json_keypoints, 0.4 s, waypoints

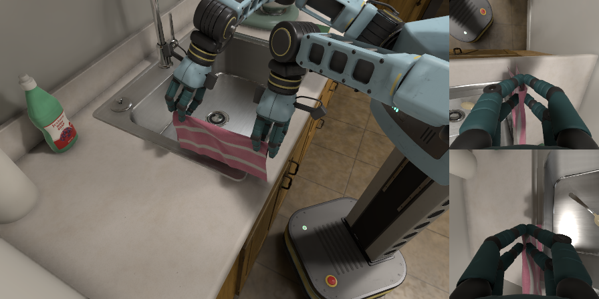R 612 -194 303, 46 11 -88, -64 -64 -42, 0, tips 19 -2 130, 19 9 130, -19 8 133, -19 -8 133. L 455 -33 298, 22 23 -95, 67 67 32, 0, tips 18 5 132, 19 -6 133, -19 -12 132, -19 4 132. Camera 652 325 775, -18 -61 -77, -96 29 0
{"right": {"points": [556.7, -207.3, 408.2, 618.6, -187.5, 306.8, 605.7, -200.3, 298.4], "thumb": [18.9, -2.3, 130.2], "index": [18.6, 8.9, 130.4], "middle": [-18.6, 7.7, 133.3], "ring": [-18.6, -8.1, 133.1]}, "left": {"points": [428.0, -60.3, 411.5, 461.6, -26.4, 301.0, 448.2, -39.8, 294.6], "thumb": [18.4, 4.8, 132.4], "index": [18.6, -5.6, 133.2], "middle": [-18.6, -12.2, 132.3], "ring": [-18.6, 3.6, 132.4]}}

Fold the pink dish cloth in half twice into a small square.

{"right": {"points": [579.5, -186.1, 388.6, 640.5, -166.8, 286.5, 627.6, -179.6, 278.3], "thumb": [18.9, 5.2, 126.7], "index": [18.6, -3.8, 124.4], "middle": [-18.6, -13.2, 123.0], "ring": [-18.6, 12.7, 122.8]}, "left": {"points": [454.0, -35.5, 388.5, 483.1, -5.4, 275.6, 469.4, -19.0, 270.3], "thumb": [18.4, -8.6, 126.1], "index": [18.6, 15.2, 122.2], "middle": [-18.6, 7.3, 123.8], "ring": [-18.6, -14.7, 122.2]}}
